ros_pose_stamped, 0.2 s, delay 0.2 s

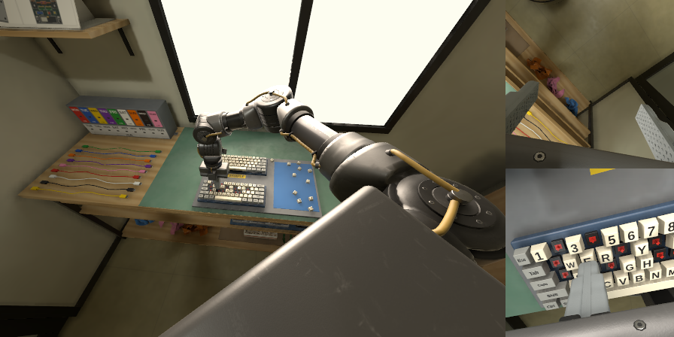R 553 -137 835, -11 10 -99, -62 -78 0, 0. L 430 450 1196, 0 0 -100, 0 100 0, 110. Head -33 50. Camera 113 -41 1457, 54 -35 -77, -54 -84 0
right_pose: {position: {x: 0.5534, y: -0.1370, z: 0.8353}, orientation: {x: -0.942, y: 0.328, z: 0.070, w: 0.026}}
right_gripper: {position: 0.0000}
left_pose: {position: {x: 0.4301, y: 0.4502, z: 1.1958}, orientation: {x: 0.000, y: 1.000, z: 0.000, w: 0.001}}
left_gripper: {position: 0.1100}
head: {pan: -0.569, tilt: 0.874}

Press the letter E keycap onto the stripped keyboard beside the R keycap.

right_pose: {position: {x: 0.5533, y: -0.1371, z: 0.8194}, orientation: {x: -0.942, y: 0.327, z: 0.071, w: 0.025}}
right_gripper: {position: 0.0003}
left_pose: {position: {x: 0.4315, y: 0.4501, z: 1.1950}, orientation: {x: -0.001, y: 1.000, z: 0.000, w: 0.000}}
